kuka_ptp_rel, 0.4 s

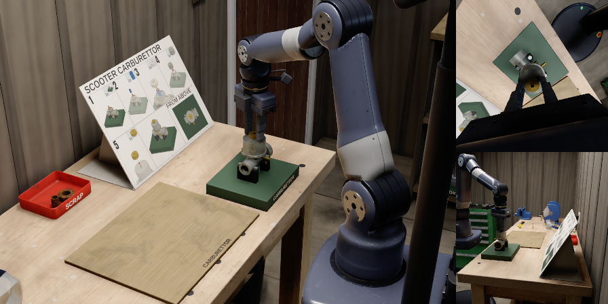R joints 35 28 85 0 67 85, 420 -253 155, 0 1 -100, -86 51 1, 35. Torso joints 527. Base. Camera -122 1259 1017, 33 -80 -50, -93 -38 0

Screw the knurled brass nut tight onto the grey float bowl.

PTP_REL {A1 0.00, A2 -0.48, A3 -0.31, A4 0.00, A5 0.79, A6 0.01}
GRIP(46.4)
